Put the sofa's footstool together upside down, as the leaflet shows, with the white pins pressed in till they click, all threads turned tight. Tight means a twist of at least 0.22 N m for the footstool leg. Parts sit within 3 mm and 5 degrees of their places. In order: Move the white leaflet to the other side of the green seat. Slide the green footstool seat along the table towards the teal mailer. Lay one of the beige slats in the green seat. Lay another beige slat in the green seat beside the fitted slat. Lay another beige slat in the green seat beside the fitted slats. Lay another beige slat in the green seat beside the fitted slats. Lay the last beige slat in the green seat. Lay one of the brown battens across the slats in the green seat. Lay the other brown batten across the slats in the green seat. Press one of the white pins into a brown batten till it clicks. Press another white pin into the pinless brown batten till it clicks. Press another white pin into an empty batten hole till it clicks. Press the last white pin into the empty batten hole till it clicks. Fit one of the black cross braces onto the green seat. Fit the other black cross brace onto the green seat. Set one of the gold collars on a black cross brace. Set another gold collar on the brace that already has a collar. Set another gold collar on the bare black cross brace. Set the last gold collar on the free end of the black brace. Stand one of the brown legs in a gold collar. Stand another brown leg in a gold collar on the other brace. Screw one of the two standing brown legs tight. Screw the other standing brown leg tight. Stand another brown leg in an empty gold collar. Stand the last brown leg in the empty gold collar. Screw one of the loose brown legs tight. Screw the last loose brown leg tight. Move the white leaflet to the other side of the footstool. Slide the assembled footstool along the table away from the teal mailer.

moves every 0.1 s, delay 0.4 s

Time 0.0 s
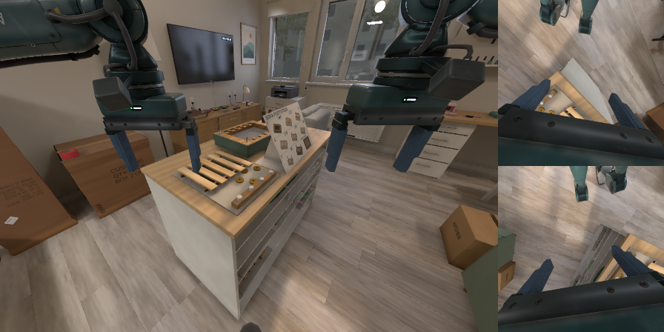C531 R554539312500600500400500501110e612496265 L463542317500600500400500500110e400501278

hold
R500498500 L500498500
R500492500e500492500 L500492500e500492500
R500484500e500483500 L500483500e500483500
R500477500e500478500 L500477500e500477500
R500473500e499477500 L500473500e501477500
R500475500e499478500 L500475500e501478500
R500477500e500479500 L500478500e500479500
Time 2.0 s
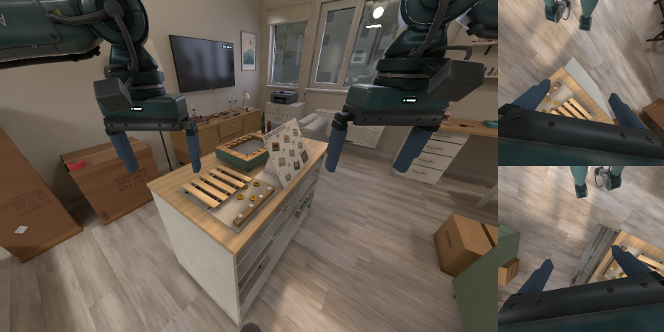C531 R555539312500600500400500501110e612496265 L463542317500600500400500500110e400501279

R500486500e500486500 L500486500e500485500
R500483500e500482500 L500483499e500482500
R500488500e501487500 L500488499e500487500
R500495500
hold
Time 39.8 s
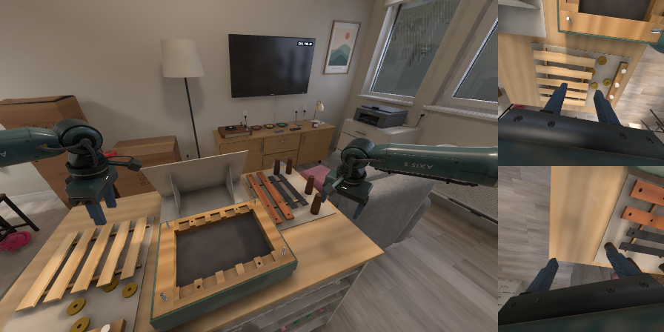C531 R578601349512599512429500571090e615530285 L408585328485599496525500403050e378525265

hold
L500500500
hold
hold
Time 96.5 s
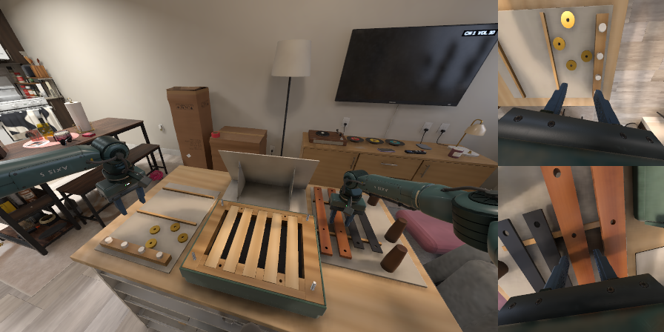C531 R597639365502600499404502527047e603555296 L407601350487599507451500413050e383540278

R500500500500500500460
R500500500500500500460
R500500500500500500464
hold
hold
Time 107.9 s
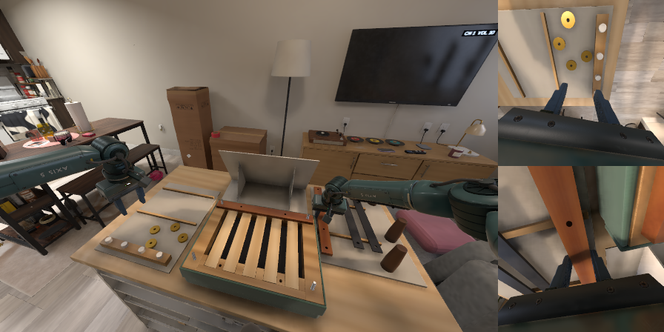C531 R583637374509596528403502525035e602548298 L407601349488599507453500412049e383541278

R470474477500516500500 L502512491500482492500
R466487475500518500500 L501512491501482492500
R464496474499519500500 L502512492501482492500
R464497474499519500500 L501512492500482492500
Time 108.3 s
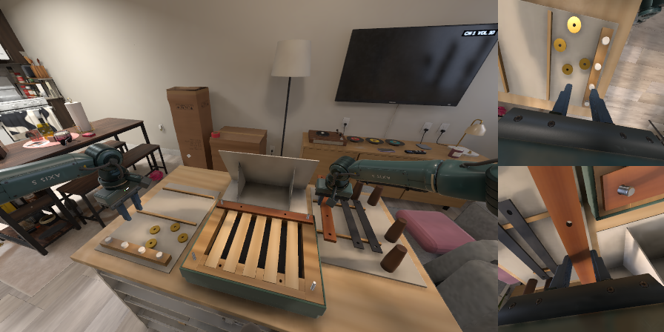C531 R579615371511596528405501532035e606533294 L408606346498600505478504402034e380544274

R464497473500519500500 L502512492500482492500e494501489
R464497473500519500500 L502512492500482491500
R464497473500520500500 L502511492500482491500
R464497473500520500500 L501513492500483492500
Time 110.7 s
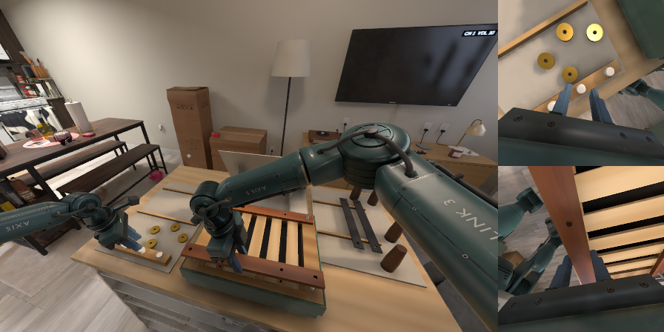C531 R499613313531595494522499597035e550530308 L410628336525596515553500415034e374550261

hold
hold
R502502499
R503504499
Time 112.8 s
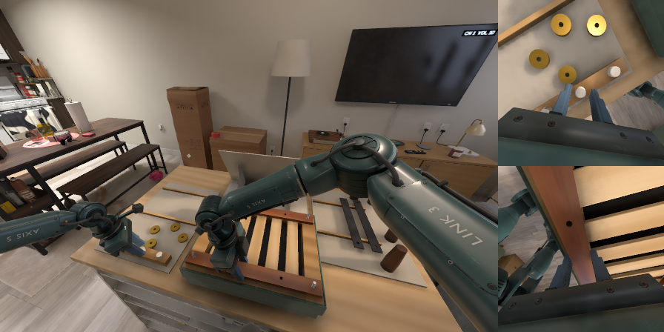C531 R500623313530595495523498597035e549535308 L410636335524596516553501415034e375552262

hold
hold
hold
hold
hold
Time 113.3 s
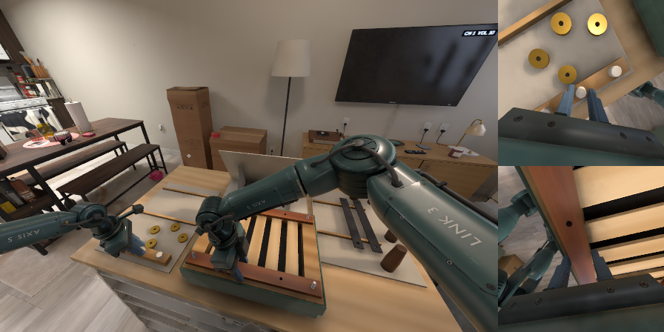C531 R500623313530595495523498597043e549535308 L410636335524596516553501415020e375552262

hold
R501486500 L500486500
R506472501 L501471500
R522470503500500501500 L507459501
R538477506500500502507 L517456503
R549483508500500502500 L531464506
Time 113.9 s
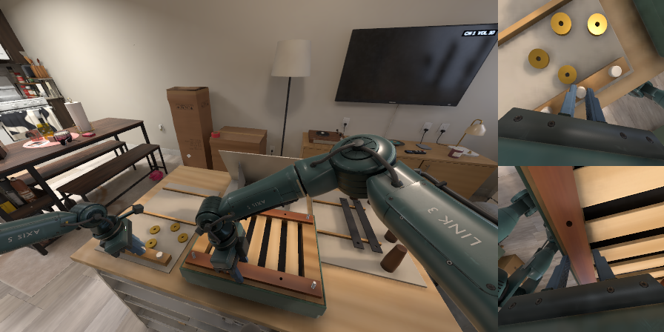C531 R500621313530595495523498597043e550534308 L410635335524596516553501415018e374552262

R552487509500501502500 L543476508e508493521
R553490509500501502500e551486488 L550487510
R553490509 L552492511
R553490508500500501500 L552496510
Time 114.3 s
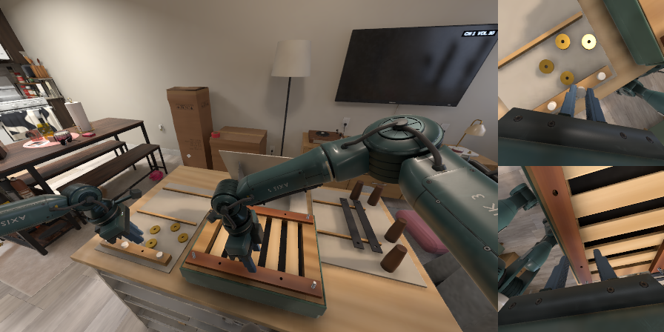C531 R511611314528596495523499597050e560528308 L415619336524596516553501415018e373548260

R553490508501500502500 L552495510
R553490508 L553495510
R553490509500500501500 L553495510
R552490509500500502500e540498471 L553495511
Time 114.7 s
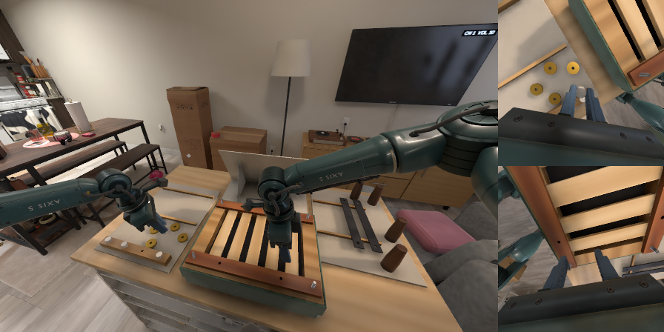C531 R533606318525597495524499597050e582522303 L436614341524596516553501415018e378546271

R552490509 L552495511
R553490508500501501500 L552495510
R553490509500501502500 L552495510e538498528
R553489509e532516468 L553495510e539496527
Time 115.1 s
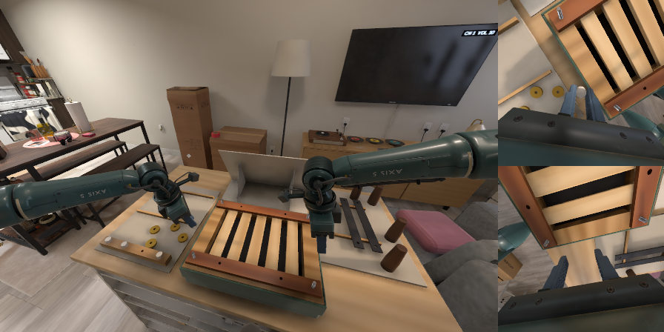C531 R556602321522597495524500597050e603521293 L458612345524596516553501415018e388547285

R553490509501500501500e527515469 L553495510e543497522
R552493508501500501500 L552495510500500499500e543498520
R548497508500500502500 L552495511e545501517
R533508505 L552495511e549501515
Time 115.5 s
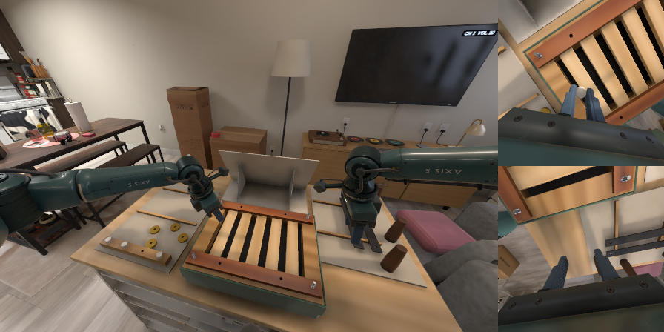C531 R578598324519598495524500597050e618522279 L480610349524596516553501415018e404547298

R516518503e505513496 L553495510
R504516501e502511500 L552495510
L552496510
L551499510
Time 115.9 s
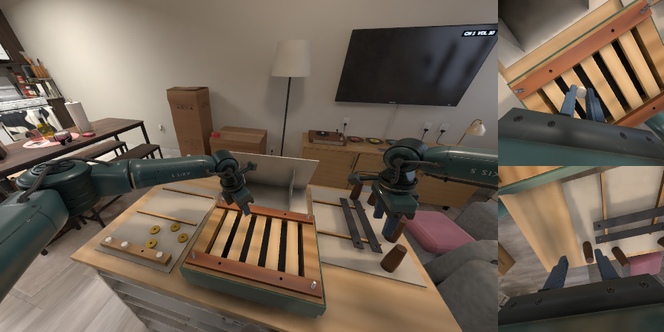C531 R599596328516599495525501597050e628528268 L503608354525596516553500415018e422546307

L546505509
L530514507
L513520504
L502516502
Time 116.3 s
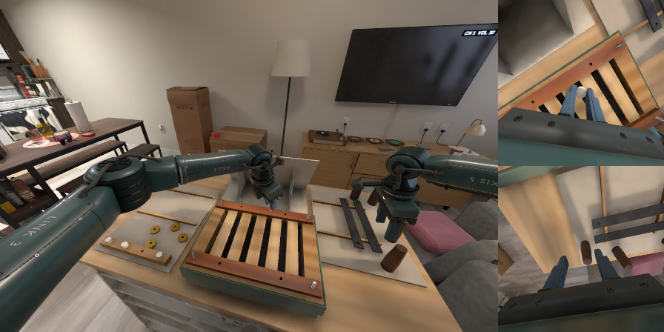C531 R601601328516599495524501597050e629531267 L528606359525596515553500415018e451547310

hold
hold
hold
L499500500
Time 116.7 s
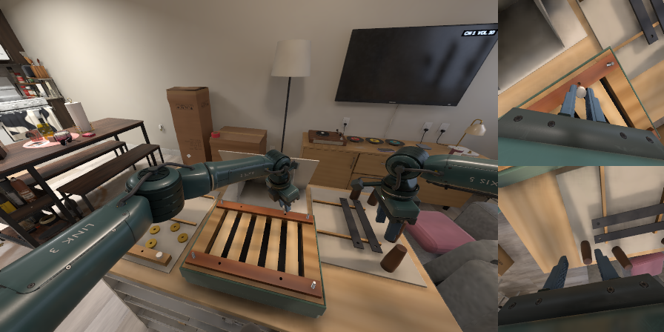C531 R601601328516599495524501597050e629531267 L536612361525596516553500415018e461550309

hold
hold
hold
L504502504
L507504507500500501500
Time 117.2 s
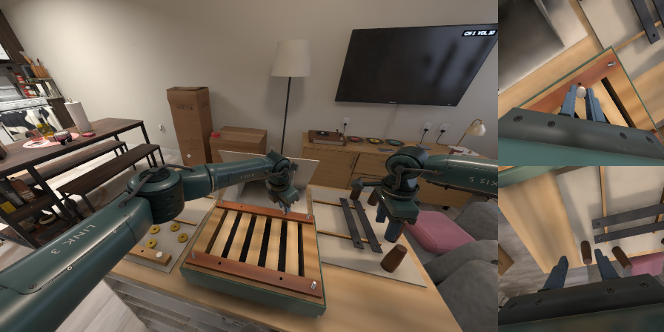C531 R601601328516599495524501597050e629531267 L536613361525596516553501415018e461551309

L506506505
L502507502
L500508500
L500508500
L500505500
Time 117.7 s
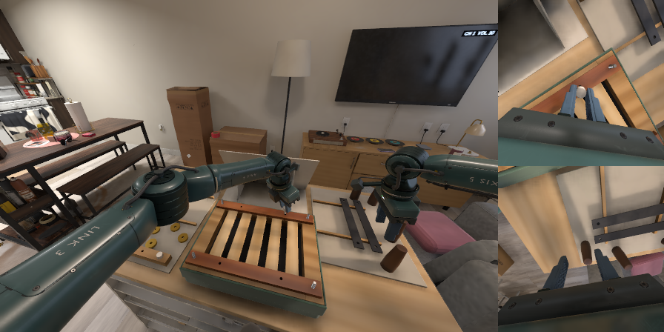C531 R601601328516599495524501597050e629531267 L537613362524596516553501415018e465552308

L500503500
hold
hold
L500507500
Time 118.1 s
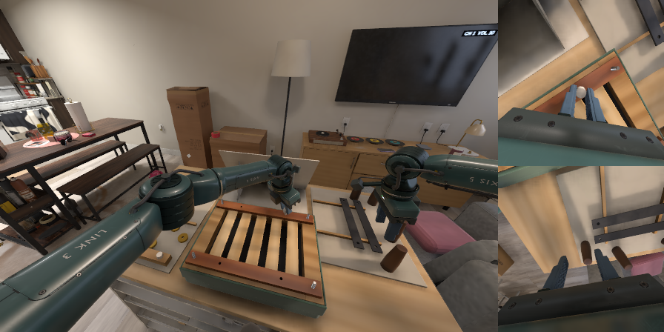C531 R601601328516599495524501597050e629531267 L538616363524596516553501415018e466553307

L500511500
L500514500
L500514500
L500515500
L500518500
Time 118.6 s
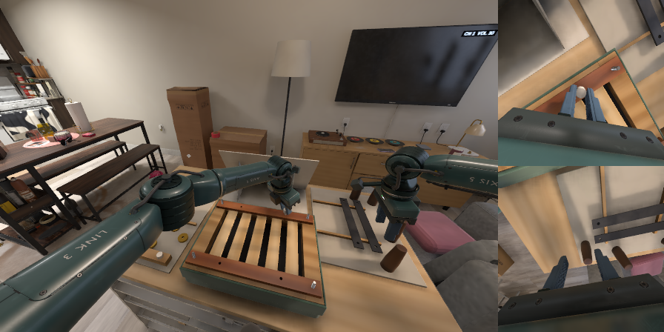C531 R601601328516599495524501597050e629531267 L538617363524596516553501415018e466554308

L500518500
R501501502
hold
hold
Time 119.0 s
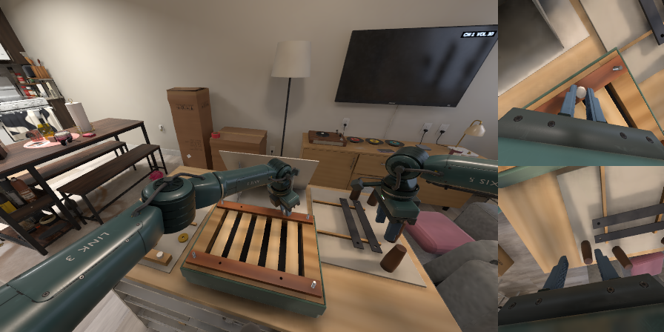C530 R601601328516599496524500597050e629531268 L538619363525595517553502415018e467555308

L500506500
L500500500499500501510
L500499500
hold
hold
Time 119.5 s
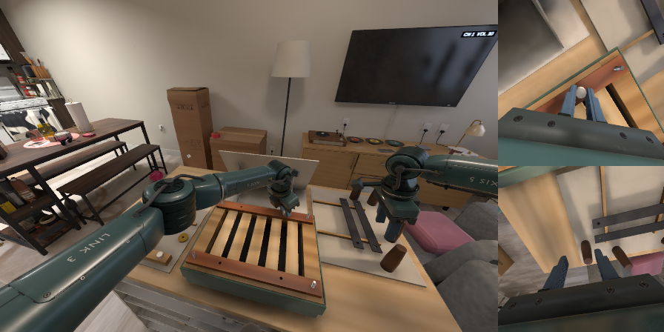C530 R601601328516599495524500597050e629531268 L538620363525595517553501415018e467556307

hold
hold
L498486499
L494474498
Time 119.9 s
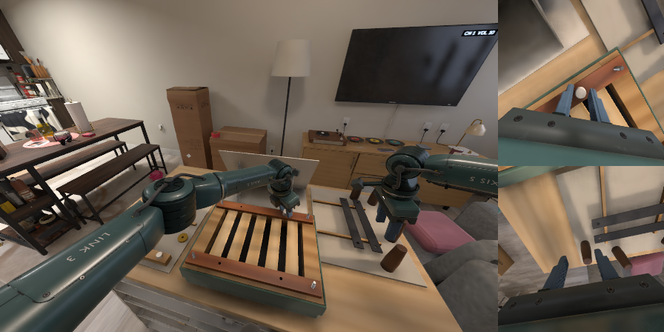C531 R601601328516599495524501597050e629531267 L538619363524596516553501415028e467555307

L477476494
L460489489500500500506
L449498486
L448503485
L448506485499500500500
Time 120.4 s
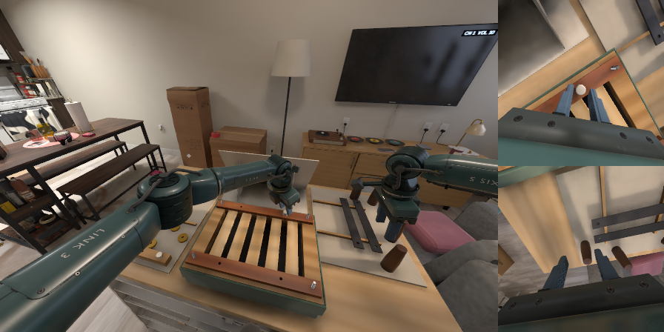C531 R601601328516599495524501597050e629531267 L537614362524596516553501415028e464552308

L448507485
L447507484
L447506484
L448506485e452498481
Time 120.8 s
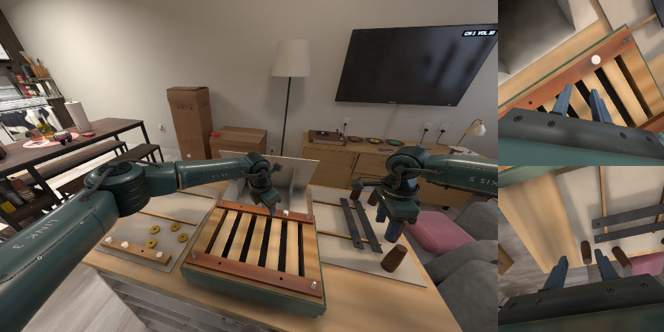C531 R601601328516599495524501597050e629531267 L518611357524596517553502415034e441549310

L448506485e454496478
L448506485
L448506485
L448506486
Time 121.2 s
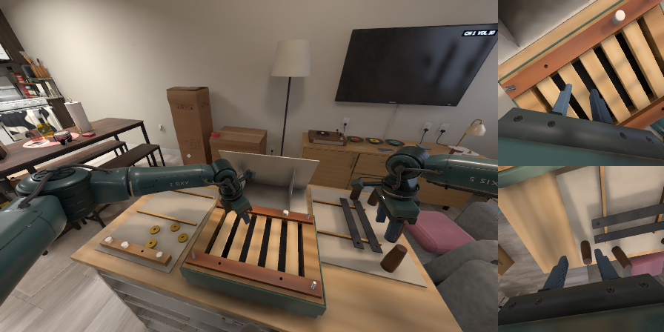C531 R601601328516599495524501597050e629531267 L496614350524596516553501415034e418549305

L448506486
L449506485
L449505485
L448505486
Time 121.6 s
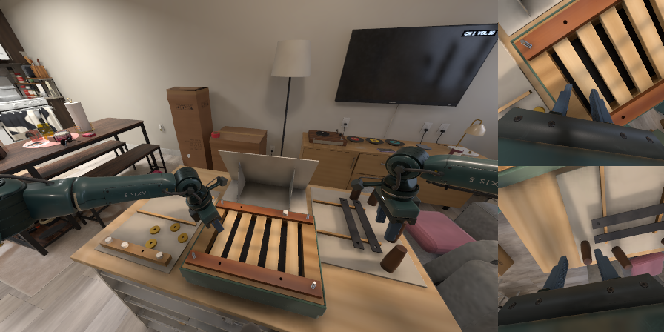C531 R601601328516599495524501597050e629531267 L474616344524596516553501415034e399548295

L449506486
L451509486
L455513487
L470519491e492500483
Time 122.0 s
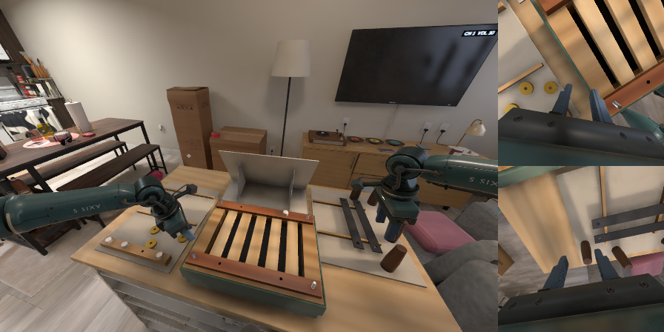C531 R601601328516599495524501597050e629531267 L452619338524596516553501415034e385549280

L486522496
L496515500
hold
hold
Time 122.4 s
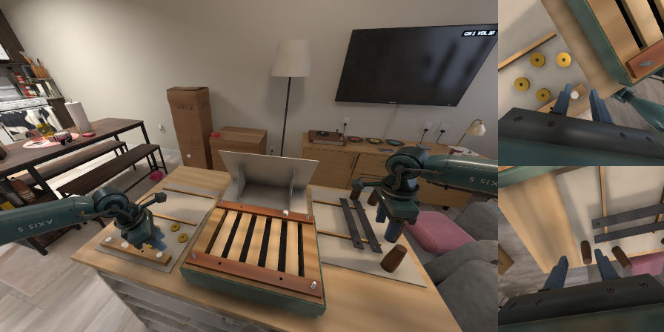C531 R601601328516599495524501597050e629531267 L429624331524596516553501415034e375549263

hold
hold
L501509500500500499500
L501518500
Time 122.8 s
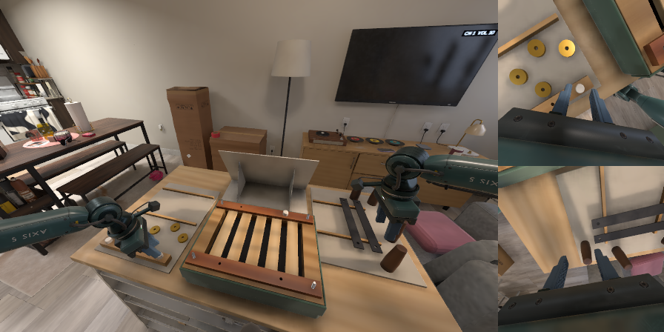C531 R601601328516599495524501597050e629531267 L427629331524596516553501415034e375550264

L500521500
L500516501
L500509500
hold
hold
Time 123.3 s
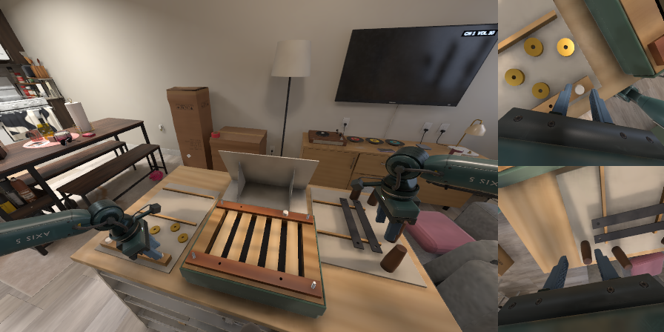C531 R601601328516599495524501597050e629531267 L428632331525596516553500415034e375551265

L500500500500500500466
hold
hold
hold
